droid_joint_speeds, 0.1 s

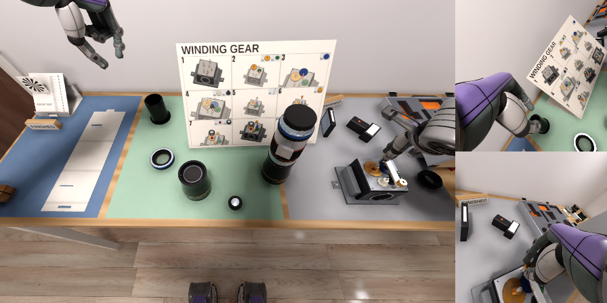R joints 75 87 -75 127 37 -80 103, 395 -410 116, 1 1 -100, 61 -79 0, 6, tips 13 36 124, 24 56 125, 6 57 125, -10 43 56. L joints 124 69 -85 115 89 -67 19, 481 220 323, 0 0 -100, -87 50 0, 11, tips 15 -28 124, 15 -65 126, 6 -44 74, -10 -40 66. Torso joints 469. Base. Head 0 57. Camera 138 0 524, 54 0 -84, 0 -100 0

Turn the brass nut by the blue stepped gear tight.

[0.04, -0.74, 0.28, -0.57, 0.56, -1.44, 1.51, 1.00, 0.000, 0.000, 0.000, 0.000, 0.000, 0.000, 0.000, 0.000, 0.000, 0.000, 0.000, 0.000, 0.00, 0.00, 0.00, 0.00, 0.00, 0.00, 0.00, 0.88, 0.000, 0.000, 0.000, 0.000, 0.000, 0.000, 0.000, 0.000, 0.000, 0.000, 0.000, 0.000, 0.000, 0.000, 0.000, 0.00, 0.00, 0.00]
